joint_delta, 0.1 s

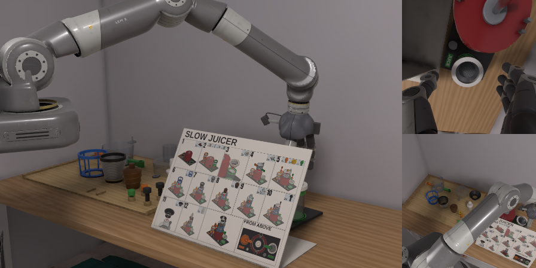R joints -9 64 -23 65 13 69 -85, 755 -7 152, -1 11 -99, 70 71 7, 136, tips 0 -81 176, 30 81 178, 0 78 178, -30 81 178. Torso joints 978. Base. Camera 63 -1300 595, 30 93 -22, 95 -31 -2

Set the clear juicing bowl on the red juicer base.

R477456494534487513499510t500495500i500502500m500506500r500502500 T499 B500500500
